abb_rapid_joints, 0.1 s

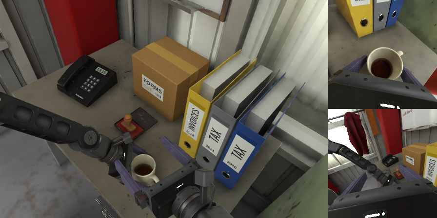R joints 0 -42 -69 137 29 64 60, 286 -360 1012, 80 54 -26, 54 -84 -6, 110. L joints -31 76 17 86 14 8 109, 380 -366 732, -2 -67 -74, -100 3 0, 106. Torso joints 503. Camera 11 -371 1486, 65 -6 -75, -3 -100 5
T_ROB_R: MoveAbsJ [0.5,-41.8,-69.5,137.3,29.0,64.4,60.5], vmax, fine, tool0;
T_ROB_R: g_MoveTo 110.0;
T_ROB_L: MoveAbsJ [-30.9,75.7,17.4,85.8,13.7,7.6,108.8], vmax, fine, tool0;
T_ROB_L: g_MoveTo 106.4;
Set_torso [502.7];

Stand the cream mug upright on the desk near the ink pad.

T_ROB_L: MoveAbsJ [-31.0,75.7,17.4,85.8,13.7,7.7,108.9], vmax, fine, tool0;
T_ROB_L: g_MoveTo 66.4;
